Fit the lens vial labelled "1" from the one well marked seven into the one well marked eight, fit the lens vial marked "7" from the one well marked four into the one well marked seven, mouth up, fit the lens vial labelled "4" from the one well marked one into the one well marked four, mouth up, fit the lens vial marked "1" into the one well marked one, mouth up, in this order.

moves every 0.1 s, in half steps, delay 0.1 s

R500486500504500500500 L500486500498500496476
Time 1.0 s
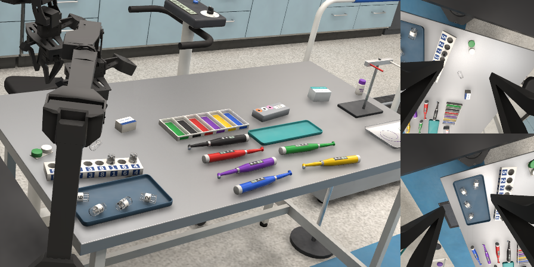C529 R464673560500600499444501583066 L431671608499600501445499583066

L512502497500502492500
L534528492501504488500
L556560489505508482500
L571586486507510478500
L579602488509512474500
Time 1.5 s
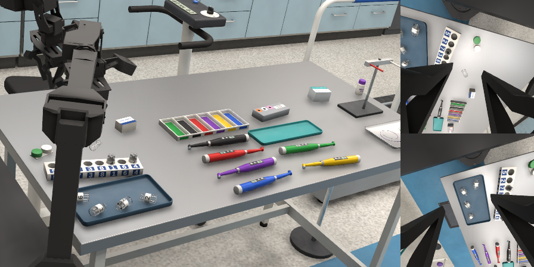C529 R464673560500600499444501583066 L436677607504600502447501584042

L586608490508512470500
L582614492510512469500
L574616494510512469500
L560612495510512469500
L548602498509510472500
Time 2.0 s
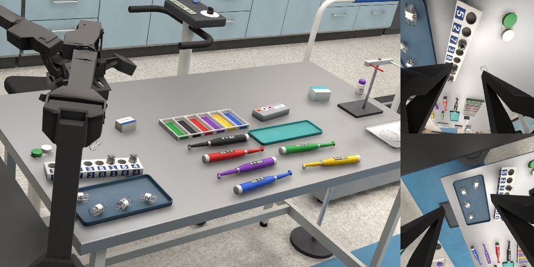C529 R464673560500600499444501583066 L452700606523597508453504588042

L536586500507510476500
L524566503505508482500
L516542503503506486500
L508520502
hold
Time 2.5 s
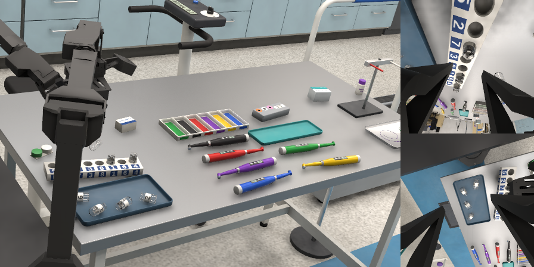C529 R464673560500600499444501583066 L457717606536593511458506591042

hold
L504496496
L504506494
L504516494
L504524494502500498500
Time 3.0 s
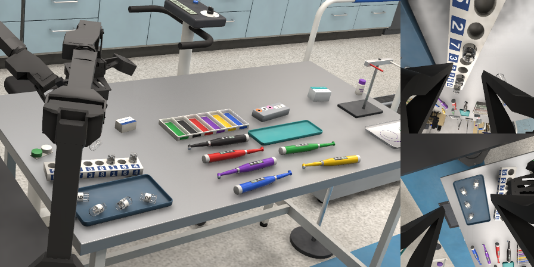C529 R464673560500600499444501583066 L458718606537592511459506591042

L504528494
L504528494
L504526494
L504518494
L504512496
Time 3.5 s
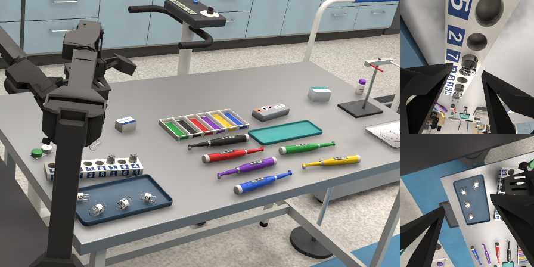C529 R464673560500600499444501583066 L458725606536592512458505591042

L504504496
L504500496
hold
hold
L504492496500500498473
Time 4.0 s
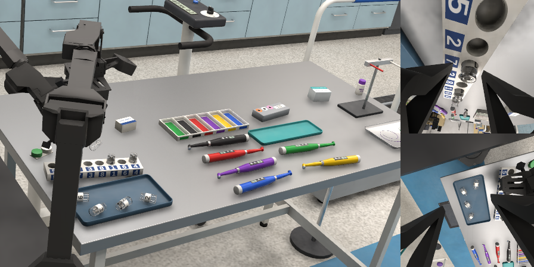C529 R464673560500600499444501583066 L458727606536592512458505591042

hold
hold
hold
L504488496498502496500
L510466493498502494490
L514442491496502492500
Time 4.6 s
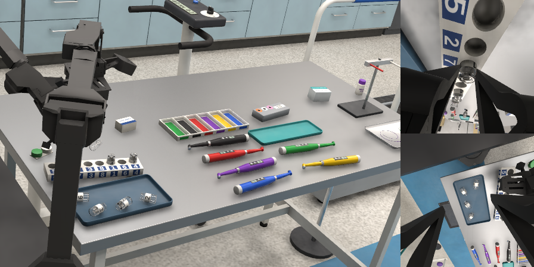C529 R464673560500600499444501583066 L458727606536592512458505591021

L516420491
L520404491
L528410497
L538428504496500492500
L555442515
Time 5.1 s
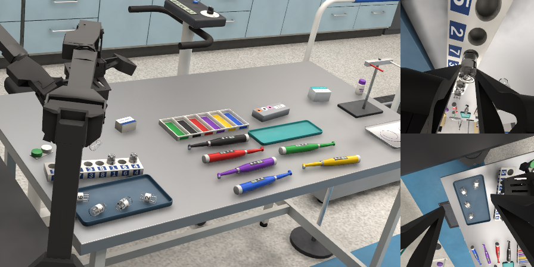C529 R464673560500600499444501583066 L459721605536593512459504591021

L567452525
L569470526
L561482525
L549490515498500494500
L536498506
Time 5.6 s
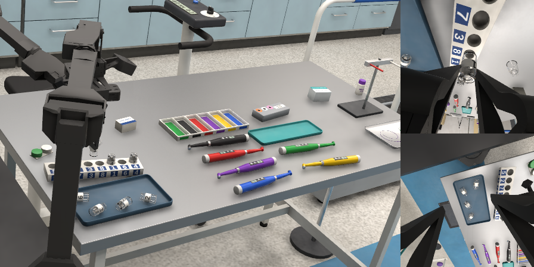C529 R464673560500600499444501583066 L469715609537592511459506591021

L522506503
L510512501500500498500
L506506502
hold
hold
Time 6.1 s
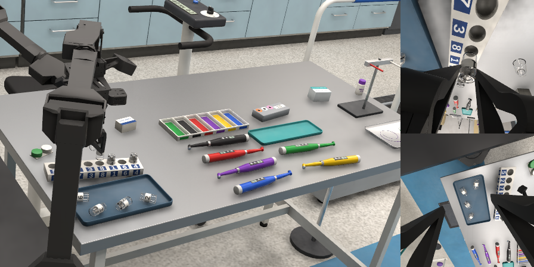C529 R464673560500600499444501583066 L472719611537592511460506591021

hold
L504498502
L504502504
L504506504
L504508504
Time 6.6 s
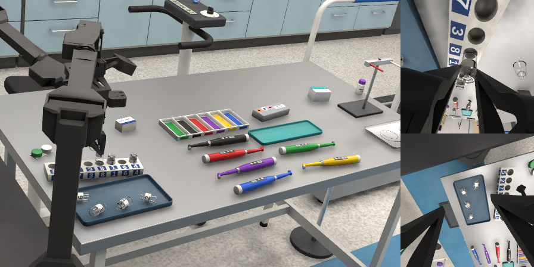C529 R464673560500600499444501583066 L472720611537592511460505591021

L504510504
L504512504
L506514504500498496500
L506516502
L502522502
